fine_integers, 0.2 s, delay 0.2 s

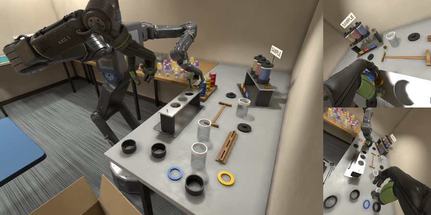R 403 -372 363, -1 0 -100, 46 89 0, 18, tips 15 30 124, 24 63 125, 6 63 125, -10 40 66, -21 39 60. L 458 94 149, 0 -1 -100, -82 -57 0, 39, tips 15 -20 124, 24 -74 125, 7 -74 125, -10 -40 66, -22 -39 59. Base. Camera 700 -810 573, -40 75 -53, 90 44 -6
40296,-37242,36250,-7433,-30475,55,1770,1486,3044,12428,2398,6310,12494,622,6318,12508,-969,3985,6605,-2093,3937,5982,45822,9443,14865,27792,-14556,105,3945,1540,-1965,12423,2356,-7415,12511,668,-7404,12495,-981,-4019,6578,-2174,-3892,5906,0,0,0

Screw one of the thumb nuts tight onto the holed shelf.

40240,-37128,36321,-7426,-30483,55,1760,1482,3041,12383,2398,6294,12489,614,6300,12458,-974,3976,6601,-2066,3940,5990,45787,9563,14778,28017,-14277,-44,3476,1540,-2365,12423,2356,-7015,12511,668,-7004,12495,-985,-4011,6580,-2119,-3893,5836,-1,2,1
